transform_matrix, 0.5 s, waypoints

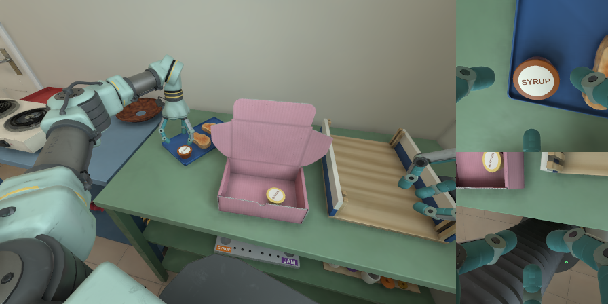R 446 -164 251, 3 44 -90, -25 -87 -44, 31, tips 0 -24 147, 20 12 147, -20 12 147. L 534 475 87, -11 -5 -99, 92 37 -12, 76, tips 0 46 146, 39 -22 147, -40 -23 147. Base. Head 28 42. Camera 100 40 543, 65 35 -67, 47 -88 0
right matrix: 0.969 -0.246 0.026 0.446 -0.231 -0.866 0.443 -0.164 -0.086 -0.436 -0.896 0.251; gripper: 0.031; thumb: 0.000 -0.024 0.147; index: 0.020 0.012 0.147; middle: -0.020 0.012 0.147
left matrix: -0.372 0.921 -0.112 0.534 0.928 0.370 -0.047 0.475 -0.001 -0.122 -0.993 0.087; gripper: 0.076; thumb: 0.000 0.046 0.146; index: 0.039 -0.022 0.147; middle: -0.040 -0.023 0.147
base: 0.000 0.000 0.000
head: 0.487 0.732

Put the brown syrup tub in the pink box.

right matrix: 0.969 -0.246 0.026 0.446 -0.231 -0.865 0.445 -0.164 -0.087 -0.437 -0.895 0.251; gripper: 0.032; index: 0.021 0.012 0.146; middle: -0.021 0.012 0.146
left matrix: -0.500 0.864 -0.061 0.531 0.864 0.494 -0.097 0.465 -0.054 -0.101 -0.993 0.065; thumb: 0.000 0.046 0.147; index: 0.039 -0.023 0.147; middle: -0.039 -0.023 0.147
